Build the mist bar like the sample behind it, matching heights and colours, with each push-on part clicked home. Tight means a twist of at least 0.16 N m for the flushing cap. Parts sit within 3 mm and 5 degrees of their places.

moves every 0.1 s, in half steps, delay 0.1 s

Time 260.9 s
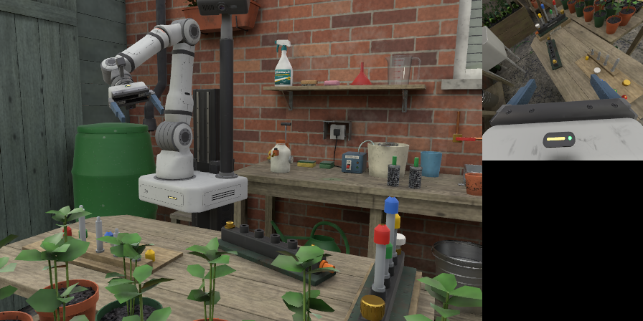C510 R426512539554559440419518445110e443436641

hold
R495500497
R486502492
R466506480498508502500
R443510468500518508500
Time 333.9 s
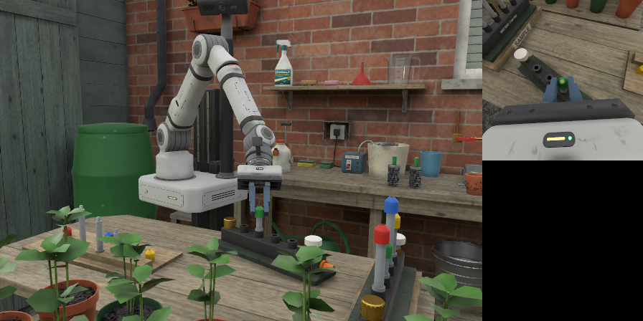C510 R510567475498567426400500503020e473462572

R498498500500500500513
R498500500
hold
hold
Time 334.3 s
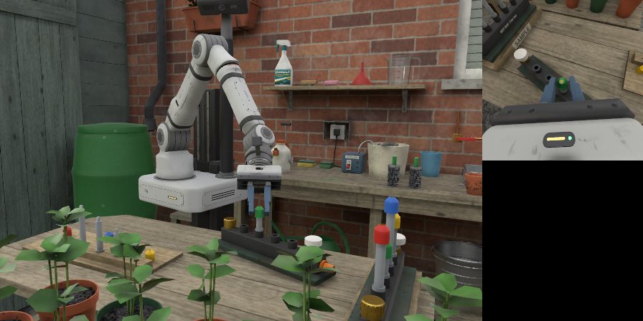C510 R509567475498567426400500503033e473461572

hold
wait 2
R500490500
R500478500
R496464501
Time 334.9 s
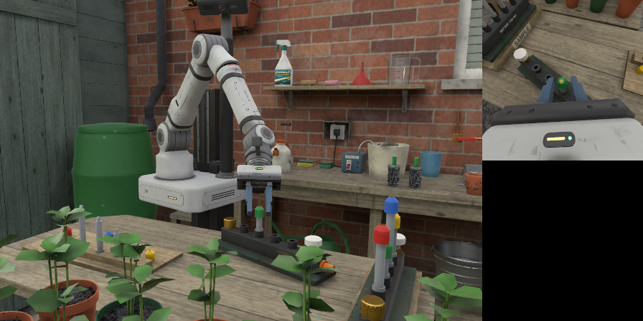C510 R509565475498567426400500503033e472461573

R487458498
R468468494500504500500
R443486490498510500503
R418506487498516500500
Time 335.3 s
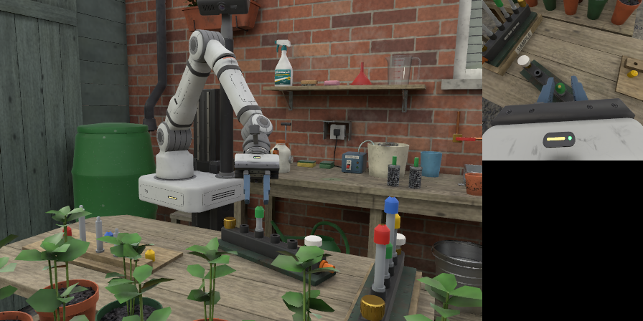C510 R505559474497567426400500504033e468457575

R401516484498518500500
R389522482498520500500
R384524481498522500500
R384526481496522501500
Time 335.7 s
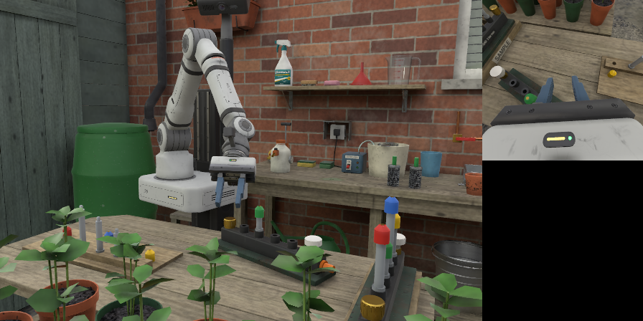C510 R485562471487565425401500517036e462457571

R384524481496522501503
R385524483498522500500
R389524482498522500500
R402528486498518502500
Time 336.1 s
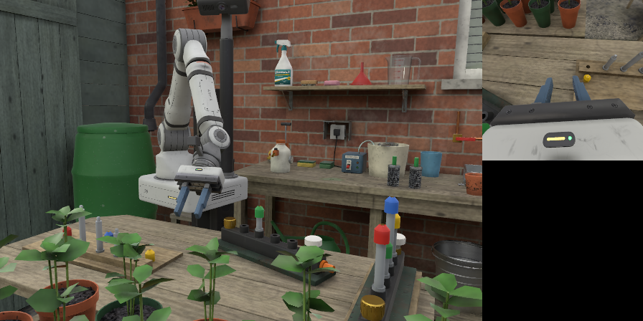C510 R461567467476564427405500532039e455459566

R420532489498514502500
R450538493498510500500
R475542497
R493536497
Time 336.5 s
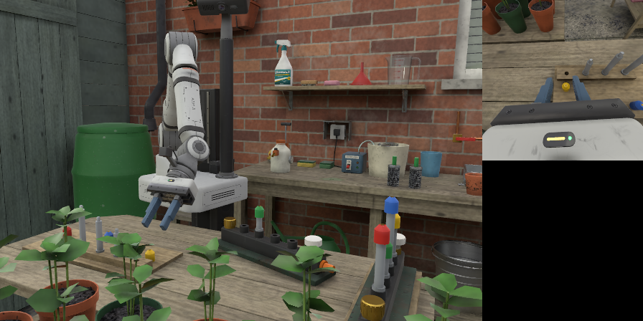C510 R447574465469563429409501540039e451463560

R498524500
R500512500
R500506502
R500502500
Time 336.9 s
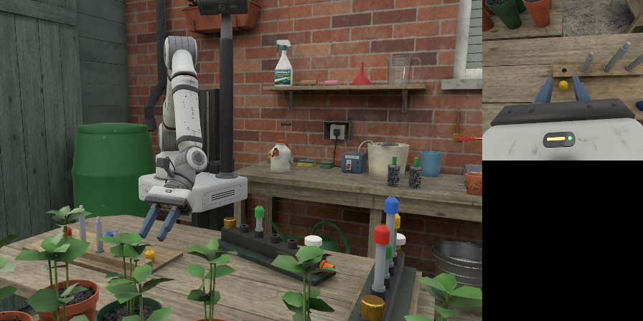C510 R447579464469563429409500540039e452466557

hold
hold
R500506498
R497516494
R496528491
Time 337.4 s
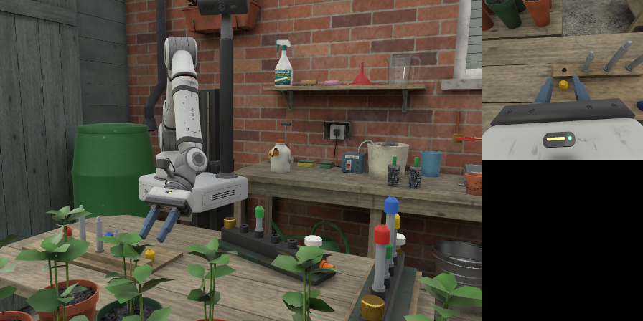C510 R447580464469563429409501541039e452467556

R496536489500498502500
R496536491
R497530493
R499520496
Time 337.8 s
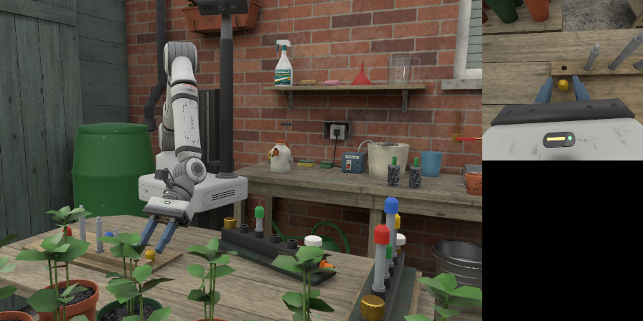C510 R446586462469563429408500540039e452472552

R500512500
R500506500
hold
R500500500
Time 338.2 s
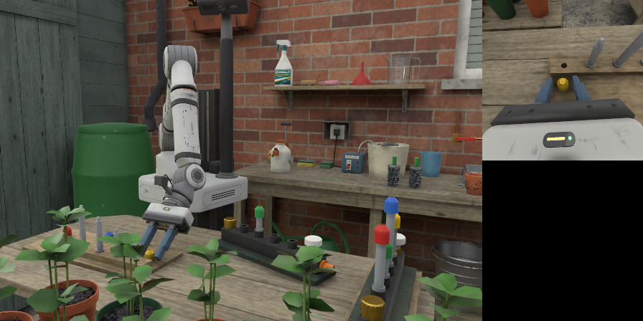C510 R445589462469563429408500540039e452473551

R500500502500500500461
hold
hold
hold
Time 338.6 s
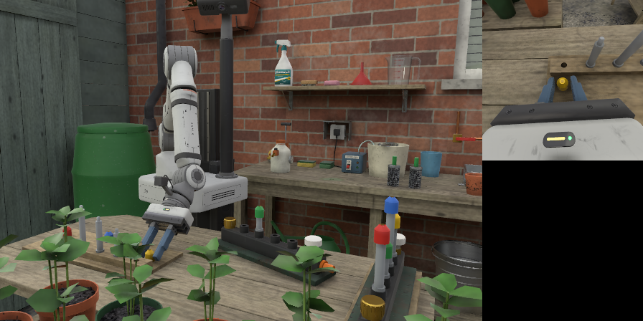C510 R445589462469563429408500540022e452473551

R500498500
hold
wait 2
R500490500
R500478500
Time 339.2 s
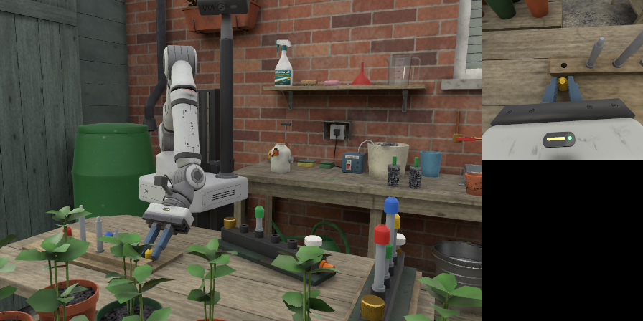C510 R445588462469563429408500540020e452473551

R498456498
R491438498
R472420493500504500500
R453412489500510500500
